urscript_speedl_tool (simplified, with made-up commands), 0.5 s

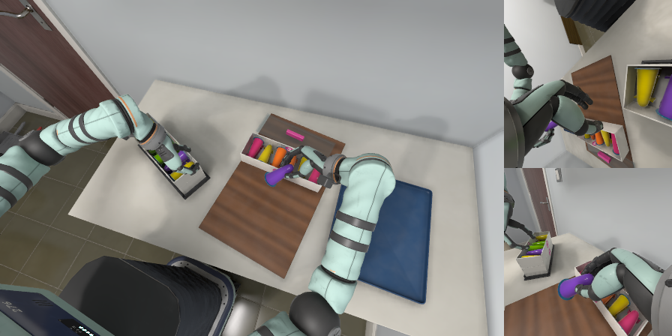R 63 537 245, -67 73 -12, -16 1 99, 17, tips 13 24 104, 17 54 105, 3 54 105. L -197 556 294, 36 81 46, -36 -33 87, 34, tips 12 -16 104, 18 -63 105, 3 -63 105. Base. Camera 760, -4 91 42, 100 5 0

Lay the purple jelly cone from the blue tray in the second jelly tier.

right: speedl(in_tool([0.134, 0.102, 0.022, -0.01, 0.46, 0.00]), a=5)
right: rq_move(247)
right: set_thumb([0.000, 0.000, 0.000])
right: set_index([0.000, 0.000, 0.000])
right: set_middle([0.000, 0.000, 0.000])
left: speedl(in_tool([-0.110, -0.135, -0.019, 0.24, -0.47, 0.12]), a=5)
left: rq_move(147)
left: set_thumb([0.000, 0.000, 0.000])
left: set_index([0.000, 0.000, 0.000])
left: set_middle([0.000, 0.000, 0.000])
set_base([0.000, 0.000, 0.000])
